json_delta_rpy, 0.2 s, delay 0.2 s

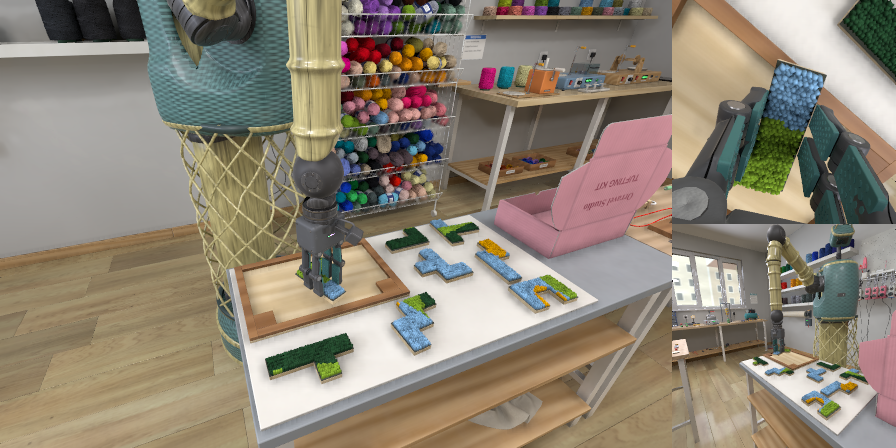R 508 -465 88, 1 0 -100, -33 -94 -1, 38. Camera 774 -937 537, -38 77 -51, 90 44 -1

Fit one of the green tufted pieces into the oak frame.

{"arm": {"position": {"x": -46.6, "y": -18.1, "z": -6.9}, "rotation": {"roll": 0.3, "pitch": -0.2, "yaw": -8.1}, "grip": 0.24}}
